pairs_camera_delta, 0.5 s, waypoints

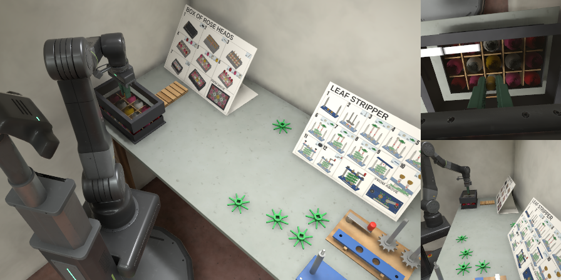R -324 -180 1473, 1 64 77, -72 -53 45, 15. Base. Camera 1151, 0 -64 -77

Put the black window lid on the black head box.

position x=-5 y=-1 z=+5 rotation rx=+0.1 ry=-0.3 rz=+0.3 grip=-15 | base forward=+0 left=+0 turn_left=+0.0
